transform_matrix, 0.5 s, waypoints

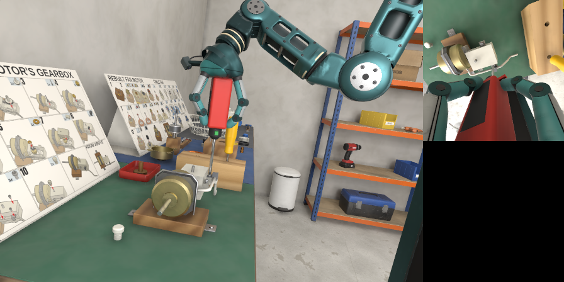R 435 -47 1002, -3 4 -100, -80 -60 -1, 37, tips 0 -28 151, 18 10 149, -28 16 151. Camera 408 562 1077, 5 -98 -20, -99 -7 13
matrix: 0.597 -0.802 -0.025 0.435 -0.801 -0.597 0.044 -0.047 -0.051 -0.006 -0.999 1.002; gripper: 0.037; thumb: 0.000 -0.028 0.151; index: 0.018 0.010 0.149; middle: -0.028 0.016 0.151

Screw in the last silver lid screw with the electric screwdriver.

matrix: 0.636 -0.771 -0.034 0.434 -0.770 -0.637 0.042 -0.047 -0.054 0.000 -0.999 1.011; gripper: 0.022; thumb: 0.000 -0.001 0.138; index: -0.010 -0.006 0.131; middle: 0.004 -0.009 0.131
